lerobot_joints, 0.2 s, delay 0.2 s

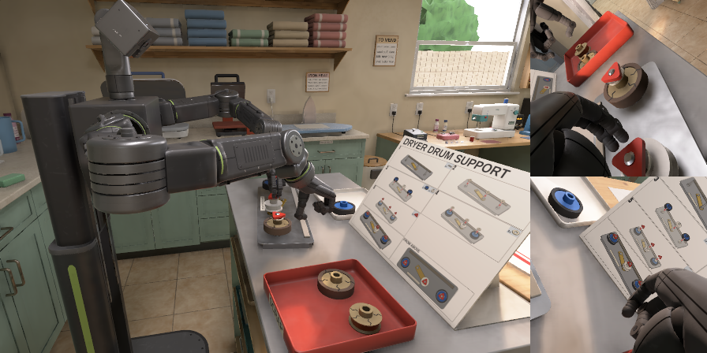R joints 110 78 -112 118 -105 52 -150, 495 -303 119, 0 0 -100, 96 28 0, 26, tips 13 13 91, 14 66 91, 5 36 62, -9 34 55, -18 33 50. L joints 98 27 -105 102 105 -41 -17, 460 -39 87, 0 0 -100, -8 100 0, 38, tips 12 -14 104, 20 -65 105, 6 -65 106, -8 -34 53, -19 -33 47. Torso joints 716. Base. Camera 257 -914 434, 19 93 -31, 98 -20 -1
{"right_j1.pos": 110.1, "right_j2.pos": 77.7, "right_j3.pos": -112.2, "right_j4.pos": 118.3, "right_j5.pos": -105.3, "right_j6.pos": 52.4, "right_j7.pos": -149.7, "right_grip.pos": 32, "right_thumb_x.pos": 13.4, "right_thumb_y.pos": 12.6, "right_thumb_z.pos": 90.7, "right_index_x.pos": 13.6, "right_index_y.pos": 65.7, "right_index_z.pos": 91.4, "right_middle_x.pos": 5.3, "right_middle_y.pos": 36.3, "right_middle_z.pos": 62.5, "right_ring_x.pos": -8.8, "right_ring_y.pos": 33.5, "right_ring_z.pos": 55.1, "right_little_x.pos": -18.2, "right_little_y.pos": 32.6, "right_little_z.pos": 49.9, "left_j1.pos": 97.7, "left_j2.pos": 27.2, "left_j3.pos": -105.2, "left_j4.pos": 102.4, "left_j5.pos": 105.0, "left_j6.pos": -41.0, "left_j7.pos": -17.5, "left_grip.pos": 47, "left_thumb_x.pos": 12.2, "left_thumb_y.pos": -14.3, "left_thumb_z.pos": 104.3, "left_index_x.pos": 19.7, "left_index_y.pos": -64.9, "left_index_z.pos": 105.4, "left_middle_x.pos": 5.9, "left_middle_y.pos": -64.9, "left_middle_z.pos": 105.9, "left_ring_x.pos": -8.4, "left_ring_y.pos": -33.5, "left_ring_z.pos": 52.7, "left_little_x.pos": -18.7, "left_little_y.pos": -33.3, "left_little_z.pos": 47.3, "t1.pos": 715.9, "forward.pos": 0.0, "left.pos": 0.0, "turn_left.pos": 0.0}

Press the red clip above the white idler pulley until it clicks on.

{"right_j1.pos": 110.0, "right_j2.pos": 77.7, "right_j3.pos": -112.3, "right_j4.pos": 118.3, "right_j5.pos": -105.4, "right_j6.pos": 52.3, "right_j7.pos": -149.7, "right_grip.pos": 32, "right_thumb_x.pos": 13.4, "right_thumb_y.pos": 12.6, "right_thumb_z.pos": 90.7, "right_index_x.pos": 13.6, "right_index_y.pos": 65.8, "right_index_z.pos": 91.4, "right_middle_x.pos": 5.3, "right_middle_y.pos": 36.6, "right_middle_z.pos": 63.1, "right_ring_x.pos": -8.9, "right_ring_y.pos": 33.6, "right_ring_z.pos": 55.2, "right_little_x.pos": -17.8, "right_little_y.pos": 32.6, "right_little_z.pos": 49.5, "left_j1.pos": 98.8, "left_j2.pos": 27.3, "left_j3.pos": -105.3, "left_j4.pos": 102.4, "left_j5.pos": 106.1, "left_j6.pos": -41.3, "left_j7.pos": -17.7, "left_grip.pos": 47, "left_thumb_x.pos": 12.3, "left_thumb_y.pos": -13.9, "left_thumb_z.pos": 104.4, "left_index_x.pos": 19.6, "left_index_y.pos": -64.4, "left_index_z.pos": 105.4, "left_middle_x.pos": 4.9, "left_middle_y.pos": -64.9, "left_middle_z.pos": 104.9, "left_ring_x.pos": -8.4, "left_ring_y.pos": -33.2, "left_ring_z.pos": 54.7, "left_little_x.pos": -17.7, "left_little_y.pos": -33.3, "left_little_z.pos": 50.1, "t1.pos": 716.7, "forward.pos": 0.2, "left.pos": 0.1, "turn_left.pos": 0.0}
